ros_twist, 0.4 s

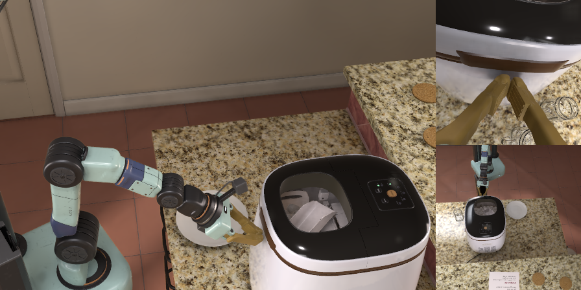R 367 -201 1231, 64 -41 -65, -55 -84 0, 0. Camera -180 -821 2282, 42 59 -69, 82 -57 1

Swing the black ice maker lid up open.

twist: {linear: {x: 0.012, y: -0.006, z: 0.077}, angular: {x: -0.01, y: -0.01, z: 0.00}}
gripper: {position: 0.000}
